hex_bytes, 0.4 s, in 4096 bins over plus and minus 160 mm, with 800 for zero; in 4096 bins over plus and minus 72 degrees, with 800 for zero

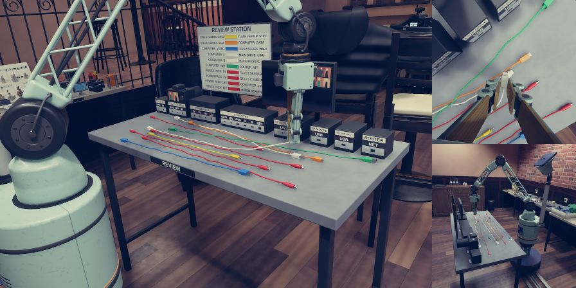R 225 390 1047, -2 100 1, 4 1 -100, 16. Base. Camera 466, -3 36 93, 100 8 0

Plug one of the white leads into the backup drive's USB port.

B5C8CF8168007FF4B4FF6800800800
